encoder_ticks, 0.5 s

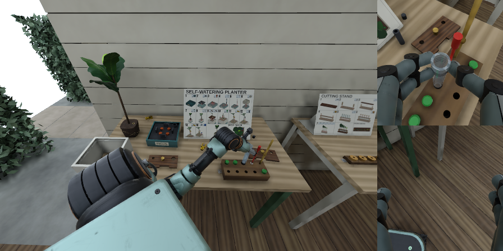R joints -57 12 137 0 -28 91, 306 -245 844, 78 7 -63, 17 -98 10, 126, tips 0 -75 146, 12 74 147, -12 74 147. L joints 13 12 113 16 -75 88, 622 258 981, 76 -11 -64, -14 -99 0, 16, tips 0 17 145, 12 -15 146, -12 -15 146. Torso joints 723. Base. Head 53 39. Camera 102 69 1498, 46 63 -63, 80 -59 0
1395,2189,3607,2046,1727,3085,126,0,-75,146,12,74,147,-12,74,147,2194,2179,3331,2229,1195,3046,16,0,17,145,12,-15,146,-12,-15,146,723,0,0,2048,2657,2491

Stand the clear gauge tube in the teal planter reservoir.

1396,2189,3607,2046,1727,3085,126,0,-75,146,12,74,147,-12,74,147,2226,2185,3357,2234,1140,3058,1,0,1,138,12,-3,142,-12,-4,142,723,0,0,2048,2656,2491
